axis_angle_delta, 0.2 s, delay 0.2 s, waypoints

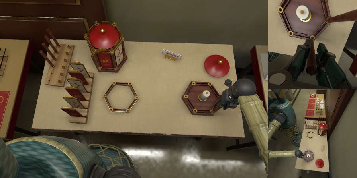R 534 -632 199, 1 0 -100, 6 -100 1, 17. Base. Camera 156 -255 1252, 33 8 -94, 19 -98 -1

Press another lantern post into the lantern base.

position: -0.1 -0.1 -0.9; rotation: 0.87 -0.40 -0.29 0.3; gripper: 0.0
base: 0.0 0.0 0.0
